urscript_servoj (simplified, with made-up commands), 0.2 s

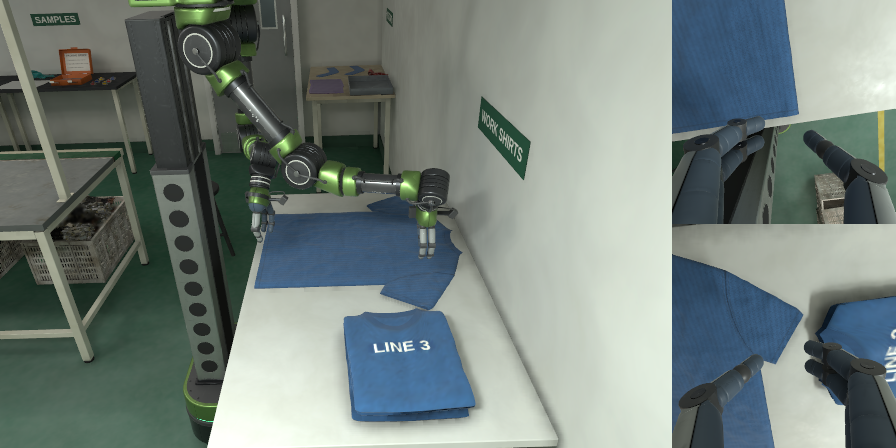R joints 19 33 60 39 -104 77, 628 -339 187, 0 0 -100, 0 -100 0, 44, tips 0 -31 145, 12 30 147, -12 30 147. L joints -75 1 105 20 -71 150, 162 -219 187, 0 0 -100, -26 -97 0, 42, tips 0 30 145, 12 -29 147, -12 -29 147. Torso joints 787. Base. Camera 373 -1507 927, 1 87 -49, 100 -2 -3
right: servoj([0.3318, 0.5696, 1.0469, 0.6794, -1.8170, 1.3433])
right: rq_move(166)
right: set_thumb([0.000, -0.031, 0.145])
right: set_index([0.012, 0.030, 0.147])
right: set_middle([-0.012, 0.030, 0.147])
left: servoj([-1.3130, 0.0134, 1.8314, 0.3431, -1.2306, 2.6096])
left: rq_move(170)
left: set_thumb([0.000, 0.030, 0.145])
left: set_index([0.012, -0.029, 0.147])
left: set_middle([-0.012, -0.029, 0.147])
set_torso([0.787])
set_base([0.000, 0.000, 0.0000])

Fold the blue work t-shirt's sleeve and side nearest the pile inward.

right: servoj([0.3326, 0.5718, 1.0423, 0.6787, -1.8154, 1.3413])
right: rq_move(165)
right: set_thumb([0.000, -0.032, 0.146])
left: rq_move(169)
left: set_thumb([0.000, 0.030, 0.146])
set_torso([0.761])
